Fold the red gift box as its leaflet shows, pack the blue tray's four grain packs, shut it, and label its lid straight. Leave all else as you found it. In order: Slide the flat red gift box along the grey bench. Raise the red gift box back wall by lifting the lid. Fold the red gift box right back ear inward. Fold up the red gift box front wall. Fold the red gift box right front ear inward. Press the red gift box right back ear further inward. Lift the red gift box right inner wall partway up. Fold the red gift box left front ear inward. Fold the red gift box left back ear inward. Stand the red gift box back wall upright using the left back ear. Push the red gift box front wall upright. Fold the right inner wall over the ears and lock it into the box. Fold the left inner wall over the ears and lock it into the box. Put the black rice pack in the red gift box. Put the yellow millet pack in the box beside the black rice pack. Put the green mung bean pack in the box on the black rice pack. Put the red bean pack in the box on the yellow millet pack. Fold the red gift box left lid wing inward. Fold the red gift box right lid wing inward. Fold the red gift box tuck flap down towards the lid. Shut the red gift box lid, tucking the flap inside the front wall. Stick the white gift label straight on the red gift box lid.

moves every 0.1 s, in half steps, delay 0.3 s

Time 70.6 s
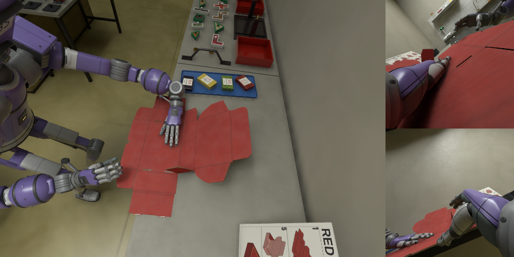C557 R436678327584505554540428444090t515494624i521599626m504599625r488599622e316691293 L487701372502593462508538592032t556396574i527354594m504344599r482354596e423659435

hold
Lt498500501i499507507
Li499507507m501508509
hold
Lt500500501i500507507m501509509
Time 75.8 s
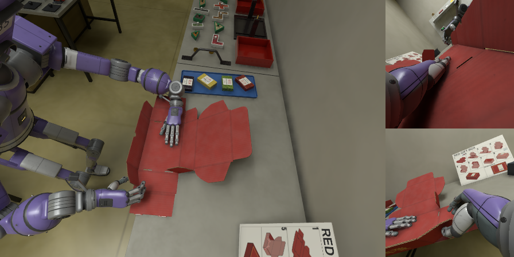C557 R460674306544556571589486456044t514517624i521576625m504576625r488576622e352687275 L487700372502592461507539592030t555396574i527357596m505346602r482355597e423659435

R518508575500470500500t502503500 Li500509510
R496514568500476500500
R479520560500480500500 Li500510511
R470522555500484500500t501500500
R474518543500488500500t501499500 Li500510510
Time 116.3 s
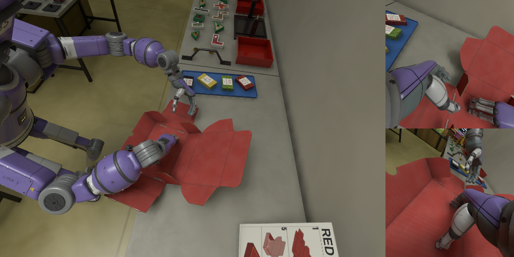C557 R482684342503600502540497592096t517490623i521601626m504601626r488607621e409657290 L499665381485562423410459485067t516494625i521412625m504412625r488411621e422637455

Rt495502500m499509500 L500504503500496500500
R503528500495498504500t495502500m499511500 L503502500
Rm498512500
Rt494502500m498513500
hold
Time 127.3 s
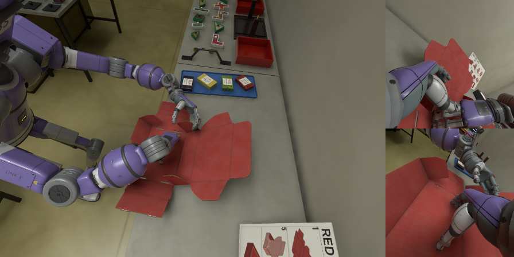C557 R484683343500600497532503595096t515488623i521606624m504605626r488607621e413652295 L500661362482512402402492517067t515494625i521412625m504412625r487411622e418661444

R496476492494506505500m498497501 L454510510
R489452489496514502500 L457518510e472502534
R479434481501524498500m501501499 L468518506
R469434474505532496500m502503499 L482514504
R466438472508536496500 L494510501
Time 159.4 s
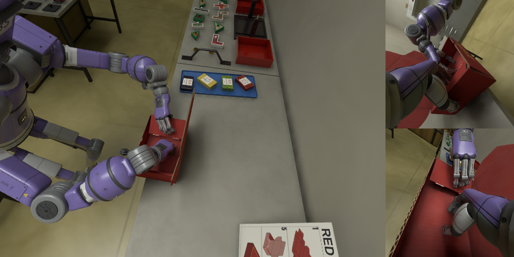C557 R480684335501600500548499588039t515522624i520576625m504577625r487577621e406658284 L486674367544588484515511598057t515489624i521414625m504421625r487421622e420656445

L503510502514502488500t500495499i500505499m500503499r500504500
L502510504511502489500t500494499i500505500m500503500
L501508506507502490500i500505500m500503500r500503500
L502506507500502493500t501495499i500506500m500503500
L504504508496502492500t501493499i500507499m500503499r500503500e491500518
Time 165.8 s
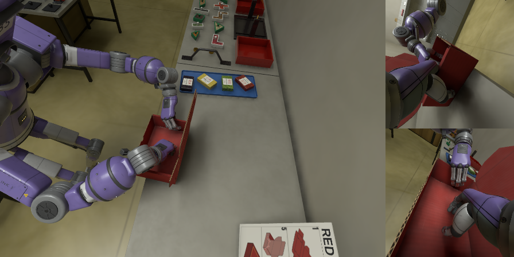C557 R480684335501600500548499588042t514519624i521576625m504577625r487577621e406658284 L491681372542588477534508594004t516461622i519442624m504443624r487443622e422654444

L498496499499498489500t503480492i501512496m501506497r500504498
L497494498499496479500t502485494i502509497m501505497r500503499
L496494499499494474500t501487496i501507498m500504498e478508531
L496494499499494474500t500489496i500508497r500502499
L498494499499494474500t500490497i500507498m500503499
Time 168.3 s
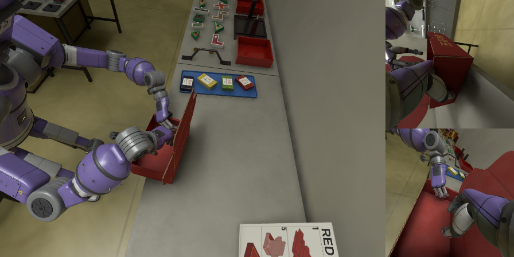C557 R480658334501600500553500585045t515517624i521577625m504577625r487577621e411646284 L491681371567571480529500596005t514463624i521443624m504443624r488444622e415659451

hold
R505500494502502501500 L499532502t503488496
R516490459507504498500 L499518502t504483494i500508498m501504499r500503499
R527482422510508493500 L500506500500500497500t504482493i500509497
R515478408512510491500 L510502497498498496500m501505498
R490480417510508493500t500503500i500497500m500498500r500497500 L522502497498496496500m500505498r501504498
R454482432509508495500i500499500m500500501r500496500 L541504496498490496500t503482493
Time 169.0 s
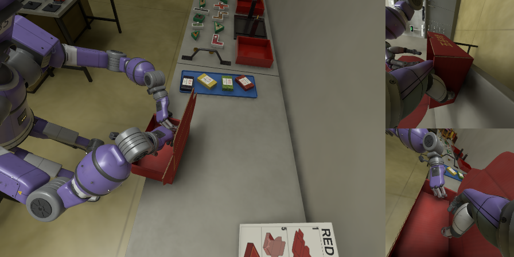C557 R481657331501600502554498584045t515517624i521577625m504577625r487577621e411645283 L491681372567572480529499596005t513463624i521443625m504443625r488444622e415658451

R425486447509508495500t501508499i500496499m500498500r500494500 L555504494498488496500
R403488453506508495500t501514498i500493499m500496499r500495500 L556502493500488497500
R396490458505508496500t500503500i500496500m500495500e409524428 L550502493500488497500
R395490462505508496500t499501501i500497501m500496501r500496500 L538502496498490499500
R395490462505508496500i500497501m500496501 L524502498t502486495i499506497m500504498r500503499
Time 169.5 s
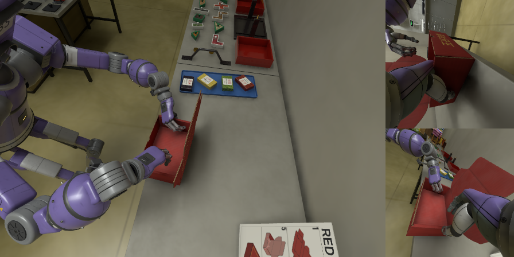C557 R475652311508599511560486579039t515521624i521574625m504576625r487573621e400649269 L498680371568572484523499597005t514463624i521444625m504443625r488444622e418658447

R393490458508508496500t500499500i501500500m500499500 L513502500t501495498i500502499m500501499r500501500
R395490460507508498500t501508498i500496499m500497499 L504502501500498497500t500501500i500499500m500499500r500499500
R393490458507508498500t500503499i500497499m500498499e378494459 Lt500501500i500499500m500499500r500499500
R394488461507506498500t500507499i500494499m500497499e384502477 L500498500500500500500t500501500i500498500m500498500r500498500
R404490464507506498500t501510498i500493499m500496499e406524498 L503478500501500511500t500502500i500498500m500497500r500497500
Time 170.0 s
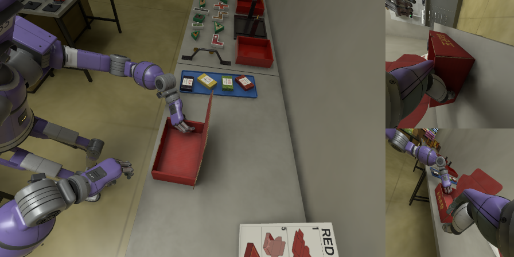C557 R448649300515598515565479573028t515526624i521568626m504569626r487567621e374653252 L507680370569572488517500599006t514464624i521443624m504443625r488443622e422657441

R418492470504506498500t501510497 L506454499505502524500t500506500i500494500m500494500r500493500
R449498481503504500500t499492502i500505501m500501501 L507434498507502533500t501507500i500493500m500493500r500491499
L507428500509502537500i500495500
L506430502509500537500i500497501
R501500498 L500436507507498533500t500503501i500497501m500497501r500498500
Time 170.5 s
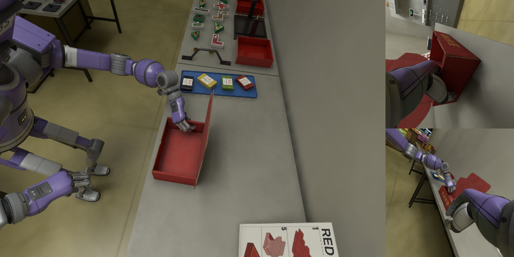C557 R422646291520596519569473567009t516538621i521560624m504565624r487567621e348657248 L507676370563577490517499599014t514467624i521439624m504439625r488439622e425652439

L481454525503486525500t500508501i500492501m500492501r500493500
L463478548499474517500t500513500i500487500m500487500r500488500
L451496563496466509500t500516500i500484500m500484500r500487500e468524594
L446504567494462505500t500517500i500484500m500484500r500485500
L443506567495462504500r500489500
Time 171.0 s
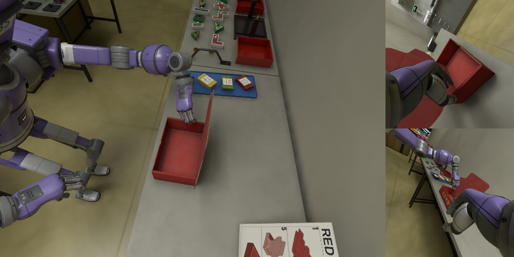C557 R420646290520596519569472567025t515527625i521567625m504567625r487567621e346658248 L506660372537593496515499599030t515475625i521431626m504431626r488430621e433636429

L445506569495462504500
L445504569494462505500
L445506569494462505500r500499500
L446506567495462506500
L447504565495462506500
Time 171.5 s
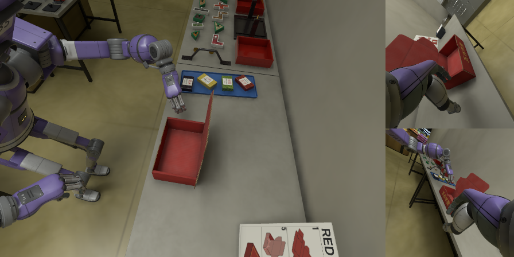C557 R420645290519596520569472567025t515527625i521567625m504567625r487567621e346658248 L492660390532595503481503598071t515496625i522410626m504410626r488410622e421642454

L446504567496462505500
L445504569495462504500
L446504567494462505500
L448504568494462505500
L446504570496460505500
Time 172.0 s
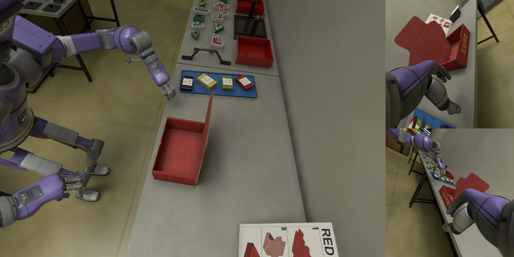C557 R420646290519596520569472567025t515527625i521567625m504567625r487567621e346658248 L477662408526596509448506585072t515497625i522410626m504410626r488410622e403641473

L448504568496462505500
L446506570495462506500
L448504568494462505500
L445504571495460504500e413404511
L445504571495460504500e416410501
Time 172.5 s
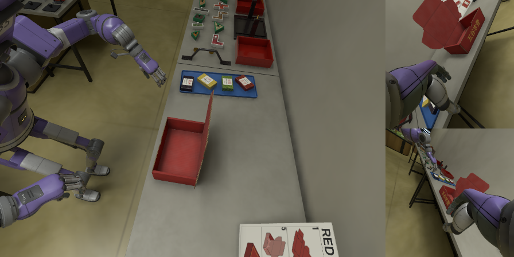C557 R420646290519596520569472567025t515527625i521567625m504567625r487567621e346658248 L462663427519597513421507561072t515497625i522410626m504410626r488410622e381629487

L445504571494460505500
L445504571495462506500
L445504571496462505500
L449504567495464504500
L469504544496476502500
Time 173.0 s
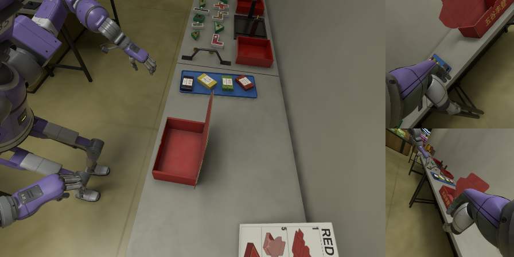C557 R420645290519596520569472567025t515527625i521567625m504567625r487567621e346658248 L448664445511599513405507530072t515497625i522410626m504410626r488410622e359605490

hold
L500502500
L501500498502500501500
hold
hold
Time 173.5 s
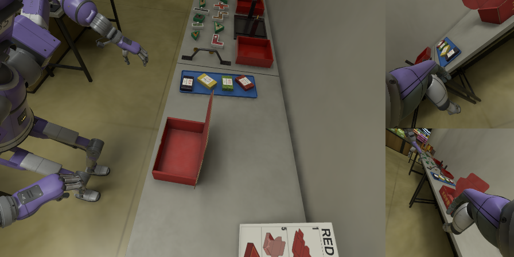C557 R420645290519596520569472567025t515527625i521567625m504567625r487567621e346658248 L437665458506599511400505506072t515497625i522410626m504410626r488410622e346595486

hold
hold
L497500500
hold
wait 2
B503500500
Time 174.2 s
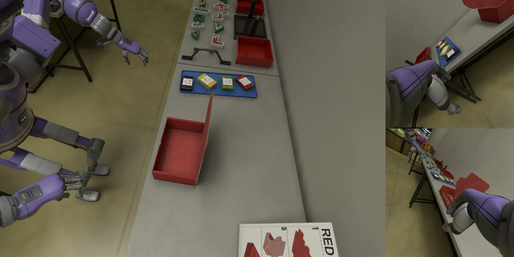C557 R420646290519596519569473567025t515527625i521567625m504567625r487567621e346658248 L437665458505599512400505506072t515497625i522410626m504410626r488410622e347595486

B512500498
B525501496
L506502499 B538501494
B550502493
B558502492
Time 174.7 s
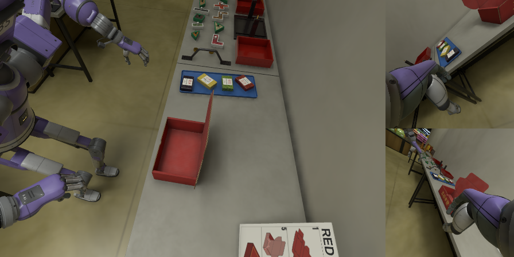C557 R422645289520596519569472566025t515527625i521567625m504567625r487567621e348658248 L440664457506599512400505506072t515497625i522410626m504410626r488410622e348595486

B562502491
B565502491
B564502491
B560502491
B552501492
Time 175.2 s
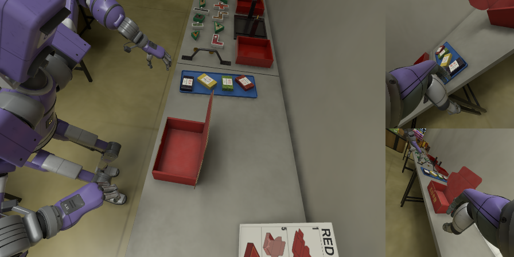C557 R449645284520596519571472564025t515527625i521567625m504567625r487567621e371658245 L471665451506599512400505509072t515497625i522410626m504410626r488410622e377594482

B542501494
B531501496
B517501497
hold
hold
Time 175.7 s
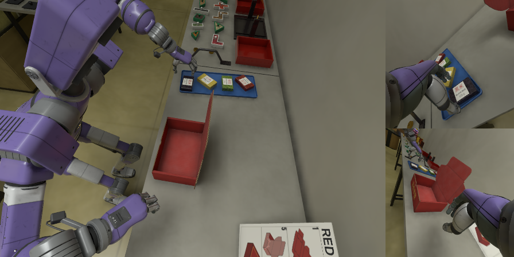C557 R474646277520596518573473562025t515527625i521567625m504567625r487567621e396658241 L501665444506599512401504511072t515497625i522410626m504410626r488410622e410595478

hold
hold
hold
hold
hold
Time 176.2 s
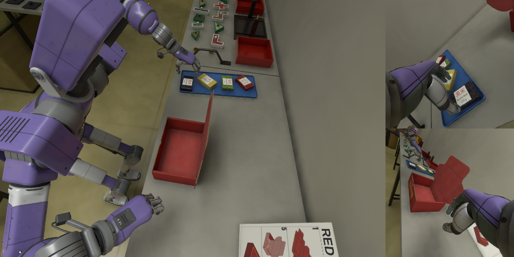C557 R476645277521596518573472562025t515527625i521567625m504567625r487567621e400658240 L504665443506599512401505512072t515497625i522410626m504410626r488410622e415594477

Le498508503
Le496526509
Le493540512
Le496544512
Le497544510
Le498542509
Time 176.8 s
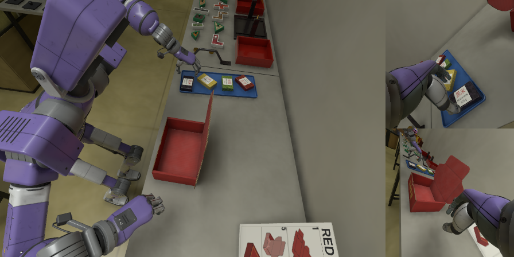C557 R476645277521596518573472562025t515527625i521567625m504567625r487567621e400658240 L504665443506599511401505512072t515497625i522410626m504410626r488410622e414597478

Le497536508
hold
hold
hold
hold
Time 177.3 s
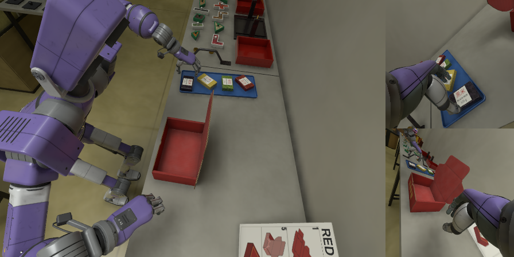C557 R476645277521596518573472562025t515527625i521567625m504567625r487567621e400658240 L504665443506599511401505512072t515497625i522410626m504410626r488410622e413608480

L503524500
L503548500500500503500
L503556500e518514503
L503554500
L503548500
L500542500
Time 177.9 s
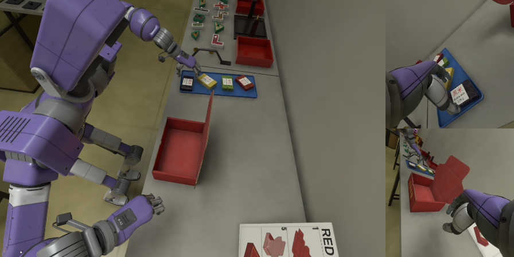C557 R476646277521596518573473562025t515527625i521567625m504567625r487567621e400658240 L504671443505599512401503512072t515497625i522410626m504410626r488410622e415609481

L500528500
L500510500
hold
Lt501498500i499502500m500503500r500503500
Lt500493500i499507500m500508500r500509500
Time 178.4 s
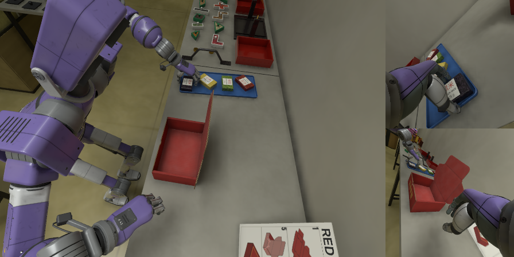C557 R476645277521596518573473562025t515527625i521567625m504567625r487567621e400658240 L505681443505599512401503512072t515497625i522410626m504410626r488410622e419611481

Lt500489500i500511500m500512500r500512500
Lt500489500i500510500m500512500r500512500
Lt501490500i500510500m500506500r500505500
Lt501497500i500499500m500500499r500501500
Lt500491500i500500499
Lt500487499i500503499m500501499r500501500
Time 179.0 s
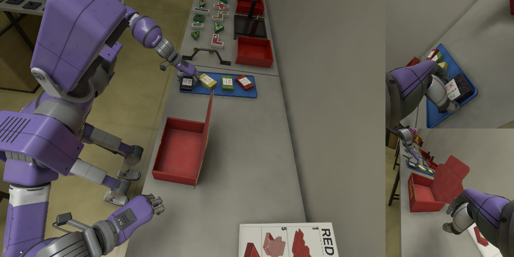C557 R476645277521596518573473562025t515527625i521567625m504567625r487567621e400658240 L505681443505599512401503512057t515492625i521420626m504420626r488421622e419611481

L500494500t500488499m501503499r500501500
L500462500t500487499i500506500m501505499
L500426497
L497412485500506500500t500489499e480496500
L494416468500516500500e494498498
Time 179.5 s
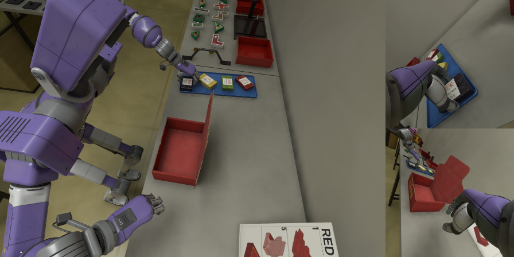C557 R476646277521596518573473562025t515527625i521567625m504567625r487567621e400658240 L504680443504599512401503512056t515490625i521419625m504419625r487420622e418611481

L493430447500526500500e507502500
L489438429500534500500e522508501
L486442419500538500500e536516502
L486444416500538500500
L486444413500538500500
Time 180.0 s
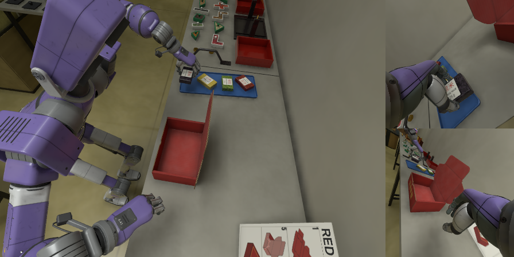C557 R476646277521596518573473562025t515527625i521567625m504567625r487567621e400658240 L503659435506599511403503525056t515490624i521420626m504420625r487420622e416610481

L486444413500540500500
L485444415499540502500
L486444416499540502500
L488444417500538500500
L489446413500540500500
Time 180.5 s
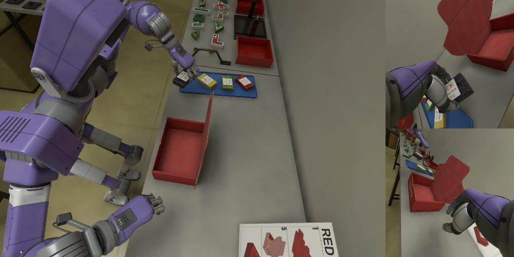C557 R476646277521596518573473562025t515527625i521567625m504567625r487567621e400658240 L499644412510599509418503558056t515490624i521420626m504420625r487420622e430614481

L487456412499540502500e615514449
L489472413499538502500e598502444
L494494410500536500500
L498518408500536500500
L500538404498536499500t499488499r501502499
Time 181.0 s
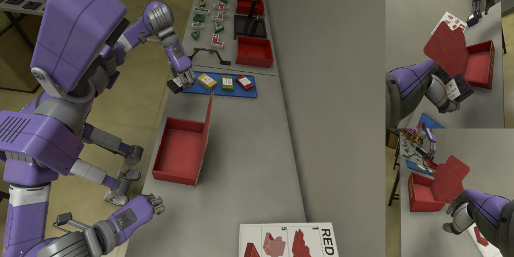C557 R476646277521596518573473562025t515527625i521567625m504567625r487567621e400658240 L496631390512599504444503583056t515490624i521420626m504420625r487420622e459620473

L500550404497534500500
L500554402497536500500
L501554403500536500500
L501554403500536500500
L502554406498534499500e538532424
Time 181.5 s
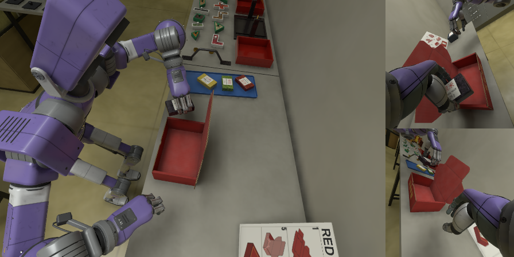C557 R476645277521596518573473562025t515527625i521567625m504567625r487567621e400658240 L496639365512599500474503596056t515490624i521420626m504420625r488420621e480625456

L502554406498534499500e533530424
L501556407498534499500
L502558431498524499500
L502560458500514500500
L502540484498506499500
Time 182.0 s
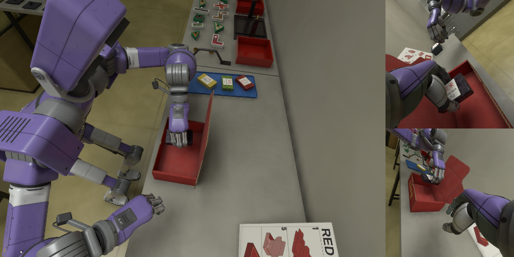C557 R476646277521596518573473562025t515527625i521567625m504567625r487567621e400658240 L496653339512599497506503600056t515490624i521420626m504420625r488420621e492634434

hold
hold
hold
Lm499504500
hold
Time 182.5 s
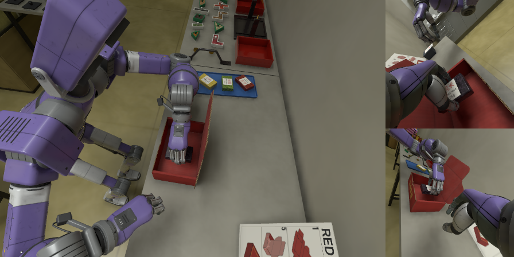C557 R476645277521596518573473562025t515527625i521567625m504567625r487567621e400658240 L496663331512599495516503599056t515490624i521420626m504420625r488420621e494641426

L499498502
hold
hold
hold
L501528498
L500558497
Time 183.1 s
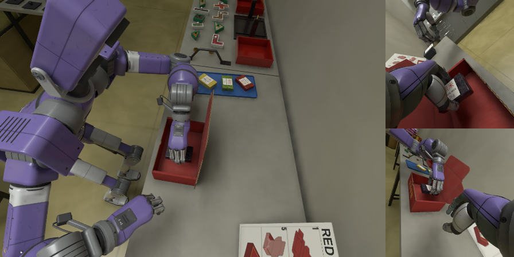C557 R476646277521596518573473562025t515527625i521567625m504567625r487567621e400658240 L496663331512599495516504599056t514490624i521420626m503419626r488420621e494641426

L500572500
L500568500
L500550500
L498534499t500491499i500504499m500503499r500501500
L500516500t500497500i500502500m500501500
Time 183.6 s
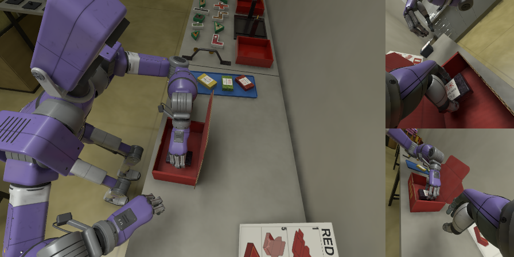C557 R476646277521596518573473562025t515527625i521567625m504567625r487567621e400658240 L496675331512599495516503599056t514490624i521420626m503419626r488420621e492646427

Lt500501500i500499500m500499500r500499500
Lt500501500i500499500m500498500r500498500
Lt500501500i500498500m500498500r500497500
Lt500502500i500497500m500497500r500497500
Lt500505500i500494500m500494500r500494500
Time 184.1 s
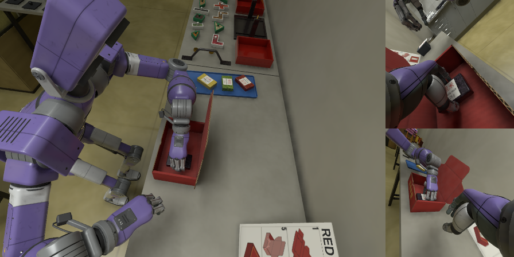C557 R476645277521596518573473562025t515527625i521567625m504567625r487567621e400658240 L496681331512599494516504599059t515492624i521419626m503419626r488420621e490651428

Lt500503500
Lt500501500r500496500
Lt500499500
L500492500m501500499
L500454500
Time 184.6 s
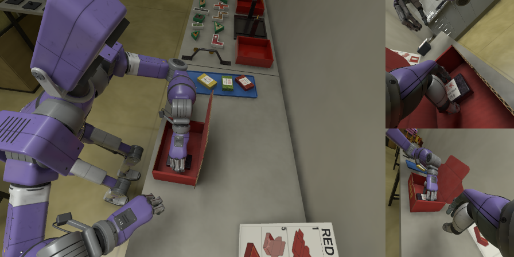C557 R476646277521596518573473562025t515527625i521567625m504567625r487567621e400658240 L496681331512599495516504599069t514496624i521412626m503412626r488412621e490651428

L500414500500498500500r499500500e522450491
L500404507502496501500
L504412518502490501500
L506442542500478500500
L510470563500468500500
L510486576500462500500
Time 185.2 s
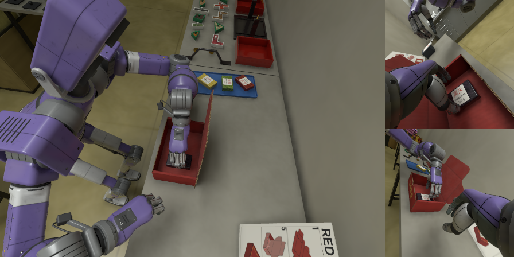C557 R476646277521596518573473562025t515527625i521567625m504567625r487567621e400658240 L496667331512599495514503599068t514495624i521412626m504412625r487412621e493643427

L510488579500460500500
L510488579500460500500
L512490577500462500500
L512490577502462501500
L512488580502460501500
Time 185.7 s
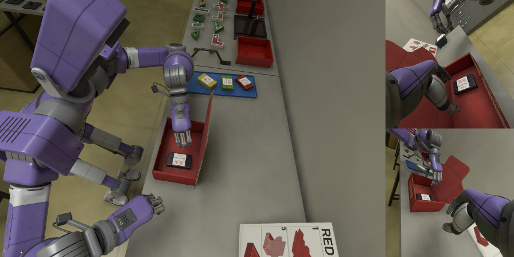C557 R476645277521596518573472562025t515527625i521567625m504567625r487567621e400658240 L499657347513599498486504599068t514495624i521412626m504412625r487412621e488637441

L512488580500460500500e449474559
L512490577500460500500e447474560
L513490575500460500500e447476553
L514490574502460501500e450476545
L516494571502460501500e454480537
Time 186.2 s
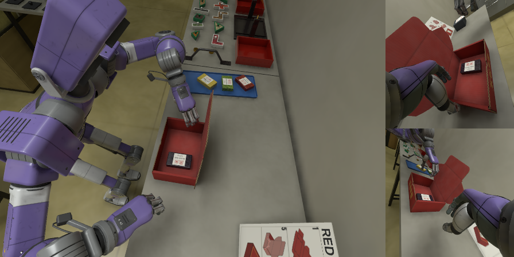C557 R476645277521596518573472562025t515527625i521567625m504567625r487567621e400658240 L501654368513599503452504588068t514495624i521412626m504412625r487412621e476633458

L518496569500460500500
L519500565500460500500
L523500563500460500500
L523502558502462501500
L524502561503462500500
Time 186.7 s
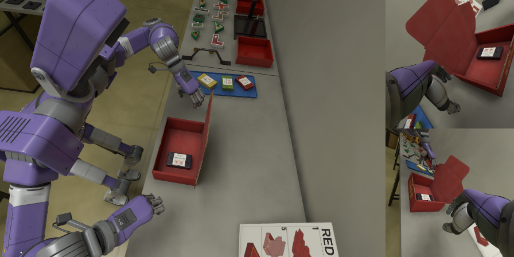C557 R476646277521596518573472562025t515527625i521567625m504567625r487567621e400658240 L505652388510599507424504564068t514495624i521412626m504412625r487412621e463627470

L522502560501462498500
L522502560500460500500
L522504560500460500500
L523504558500460500500
L525504559503460500500
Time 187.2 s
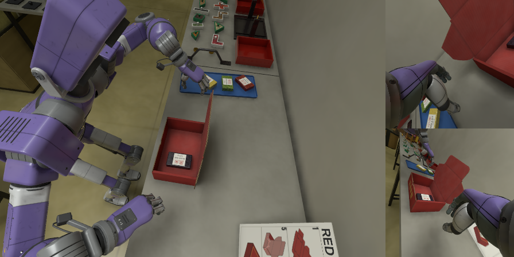C557 R476646277521596518573472562025t515527625i521567625m504567625r487567621e400658240 L511653404507599510406504534068t514495624i521412626m504412625r487412621e455624475

L525504559503460500500
L525506559500460500500
L525510557500460500500t501503500i500497500m500497500r500497500
L527516556500460500500
L529522555501462498500
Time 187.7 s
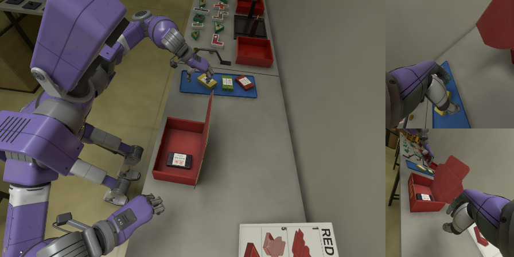C557 R476646277521596518573472562025t515527625i521567625m504567625r487567621e400658240 L517654420503599513400503497068t514495624i521412626m504412625r487412621e452623476

L529526555501462498500
L530530553502460501500
L533532553502460501500
L534536551501460498500e521510489
L531536552501460498500
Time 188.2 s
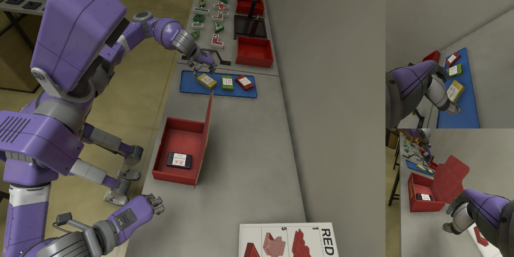C557 R476645277521596518573472562025t515527625i521567625m504567625r487567621e400658240 L524658435499599512408504462073t515497624i521409626m504409625r487409621e452625476

L531534549501462498500
L520522530500476500500
L507508510
hold
hold
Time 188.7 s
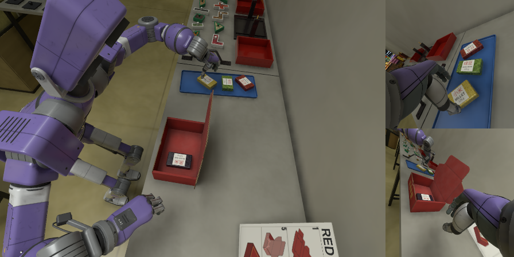C557 R476645277521596518573473562025t515527625i521567625m504567625r487567621e400658240 L532667449494599511428503431074t515497624i521409626m504409625r487409621e458628473

L494526498
L488552496
L488562496
L494552498
L498532499
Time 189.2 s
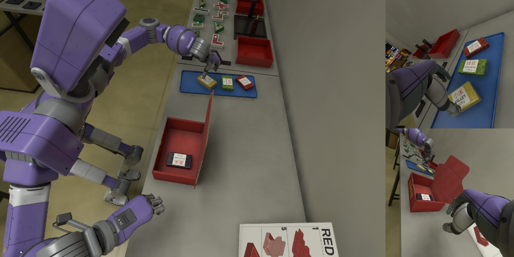C557 R476645277521596518573473562025t515527625i521567625m504567625r487567621e400658240 L533670450494599511430503428074t515497624i521409626m504409625r487409621e458629472

L500512500
hold
Lt500497500i500502500m500503500r500504500
Lt500491500i500508500m500509500r500509500
Lt500487500i500511500m500512500r500513500
